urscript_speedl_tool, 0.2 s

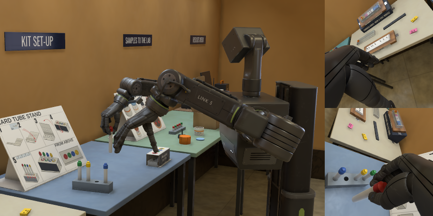R -197 388 1736, -1 100 0, -81 -1 -59, 7, tips 12 28 104, 20 47 105, 5 48 104, -9 36 47, -18 35 42. L -61 303 1158, 1 100 0, 100 -1 -5, 81, tips 12 10 103, 18 -89 104, 3 -90 105, -10 -90 102, -24 -88 86. Base. Camera 605, 0 16 99, 100 -2 0

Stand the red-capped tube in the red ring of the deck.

speedl(in_tool([-0.095, -0.208, 0.003, -0.01, -0.01, 0.51]), a=5) # right
rq_move(255) # right
set_thumb([-0.001, 0.006, 0.000]) # right
set_index([-0.003, -0.006, -0.001]) # right
set_middle([0.000, 0.000, 0.000]) # right
set_ring([0.000, 0.000, 0.000]) # right
set_little([0.000, 0.000, 0.000]) # right
speedl(in_tool([0.002, 0.000, -0.001, 0.00, 0.00, 0.00]), a=5) # left
rq_move(0) # left
set_thumb([0.000, 0.000, 0.000]) # left
set_index([0.000, 0.000, 0.000]) # left
set_middle([0.000, 0.000, 0.000]) # left
set_ring([0.000, 0.000, 0.000]) # left
set_little([0.000, 0.000, 0.000]) # left
set_base([0.000, 0.000, 0.00])
